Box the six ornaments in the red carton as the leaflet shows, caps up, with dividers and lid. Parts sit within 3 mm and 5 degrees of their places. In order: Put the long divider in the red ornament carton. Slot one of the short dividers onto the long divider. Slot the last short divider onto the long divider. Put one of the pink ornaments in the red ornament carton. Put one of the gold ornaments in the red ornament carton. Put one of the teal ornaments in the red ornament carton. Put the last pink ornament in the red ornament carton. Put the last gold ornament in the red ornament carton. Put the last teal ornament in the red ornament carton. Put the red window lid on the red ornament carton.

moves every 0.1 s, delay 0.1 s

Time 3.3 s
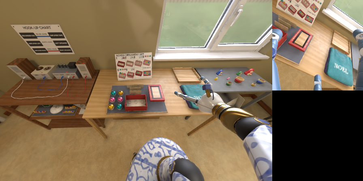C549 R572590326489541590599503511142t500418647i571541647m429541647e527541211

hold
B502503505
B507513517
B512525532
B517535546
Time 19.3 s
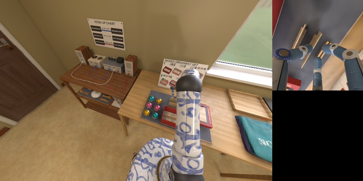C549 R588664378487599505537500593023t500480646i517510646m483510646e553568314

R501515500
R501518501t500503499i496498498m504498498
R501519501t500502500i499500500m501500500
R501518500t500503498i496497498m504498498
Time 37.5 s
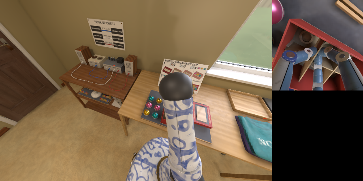C549 R573673340503599511594501465002t500489646i506505646m493505646e530551297

Rt500499499i501501499m499501499
Rt500497499i503501499m497501499
Rt500497499
Rt500498500
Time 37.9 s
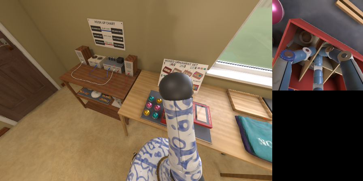C549 R573673340503599511594501465007t500487646i508506645m491506645e530551297

Ri503501501m497501501
Rt500500501i503501501
Ri503501501
R501500500t500500501
Rm499500501
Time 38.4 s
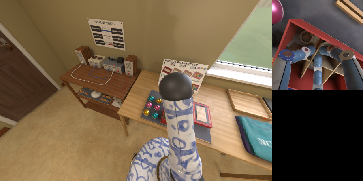C549 R573673340503599511594501465011t500486646i511507646m488507646e530551297

Ri502501501
hold
hold
Ri502501501
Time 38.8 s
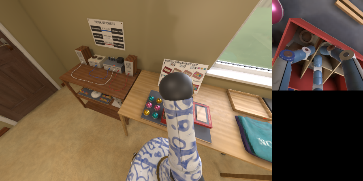C549 R573673340503599511594501465012t500486647i512507646m488507647e530551297

hold
Ri502501501m499500500
Ri502501501
hold
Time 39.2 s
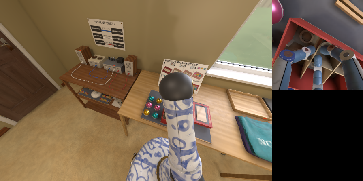C549 R573673340503599511594501465013t500486647i512507647m488507647e530551297

R500498499
R500488499m498501500
R499476501t500498500i502500500
R488474506499494500500i500500499
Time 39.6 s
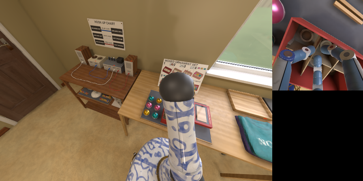C549 R573670340503599511594501465015t500486647i514508647m487508646e529550295

R476479513498488500500i500500499
R469488518497484501500t500498500i501501500m499501500
R467497520497482501500i502501500m498501500
R465501521497482500500t500498500i502501500
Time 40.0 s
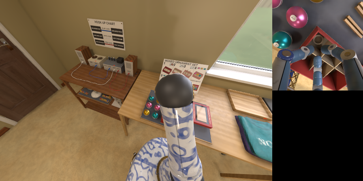C549 R562662346500600509599501484017t500483647i514508647m486508646e525547290

R465501520497482500500m498501500
R464501520497482501500t500497500i502501500m498501500
R464501521497482501500t500498500e488511508
R464501521498482501500t500497500i503502500m498501500e487512509
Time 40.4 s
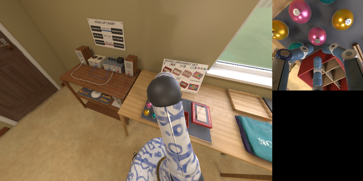C549 R546663355498600503599501512022t500481647i516509647m484509646e520551293

R466501519498483501500i502501500m498501500e490512509
R470500518498484501500t500498500i502501500m498501500e492511508
R475500515498487501500m498501500
R485501508499493501500
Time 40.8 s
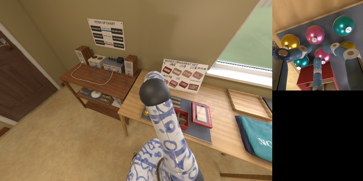C549 R531663363497600499593503537027t500478647i519511647m482511646e514556296

hold
R500500500
hold
hold
R500505498
